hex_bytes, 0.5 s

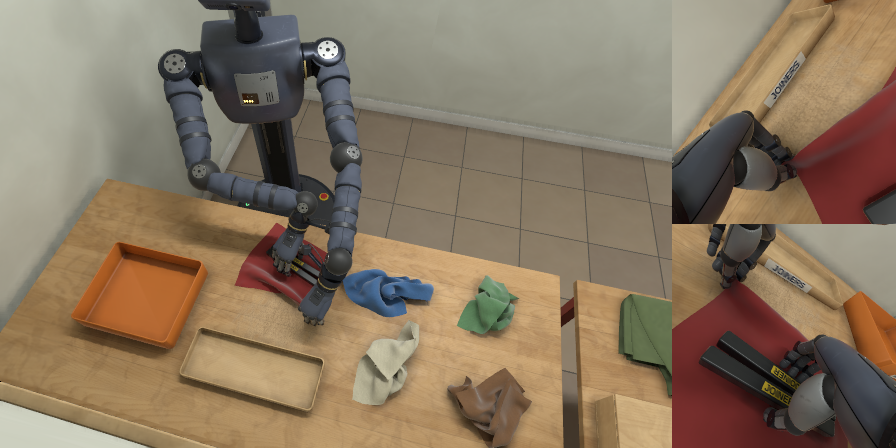R -147 1201 609, 0 100 0, -55 0 -83, 51, tips 15 13 125, 21 84 126, 4 75 125, -12 75 122, -28 72 109. L -84 1194 443, 0 100 0, 64 0 77, 0, tips 14 -37 126, 21 -51 126, 4 -50 126, -13 -47 121, -28 -49 109. Base. Camera 1219, -1 85 53, 100 1 0

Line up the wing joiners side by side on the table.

7F87D38008008008008BE8018658008008008008008008008007F98017FF79B801800800800800800800FFF800800800800800800800800800800800800800800800800800800
